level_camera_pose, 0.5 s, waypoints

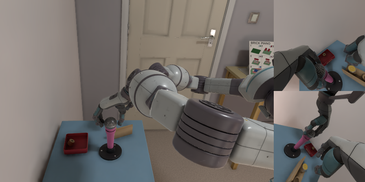R -28 613 928, -38 92 3, -80 -31 -51, 31, tips 21 33 153, 33 84 154, 9 84 154. L -80 598 780, 0 100 1, 100 0 1, 60, tips 21 -18 153, 29 -98 155, 6 -99 155. Camera 781, 3 48 87, 100 -6 0
R493653482462592503420469449031t500500500i500500500m500500500 L480650445500600501600500501060t500500500i500500500m500500500

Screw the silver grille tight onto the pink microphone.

L479650444500600500542500591061t500501500
